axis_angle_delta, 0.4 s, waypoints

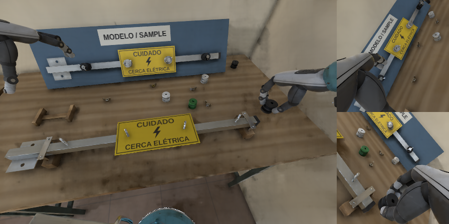R 473 -265 116, 0 -1 -100, 87 49 -1, 24, tips 15 27 124, 21 65 125, 4 65 125. L 432 340 212, -1 0 -100, -97 26 1, 96, tips 15 33 110, 21 -126 110, 4 -126 112. Base. Head 6 51. Camera 179 8 412, 62 6 -78, 10 -99 0

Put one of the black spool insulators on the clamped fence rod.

right position: -2.7 7.8 1.5; rotation: 0.03 0.01 1.00 15.3; gripper: 0.8; thumb: 0.1 1.6 -0.4; index: -0.1 -1.0 -0.3; middle: 0.0 -0.7 -0.3
left position: 0.0 0.0 0.0; thumb: 0.0 0.0 0.0; index: 0.0 0.0 0.0; middle: 0.0 0.0 0.0
base: 0.0 -0.1 0.0
head: 1.0 0.0
